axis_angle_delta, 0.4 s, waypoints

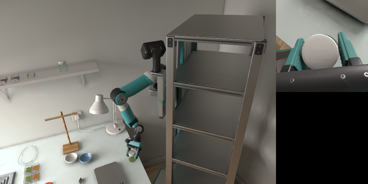R 321 262 78, 0 68 -74, 100 0 0, 55. Camera -252 1171 1171, 42 -77 -49, -89 -44 -6

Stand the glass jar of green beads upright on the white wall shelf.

position: 3.2 0.9 15.2; rotation: -0.17 -0.15 0.97 0.8; gripper: 4.5
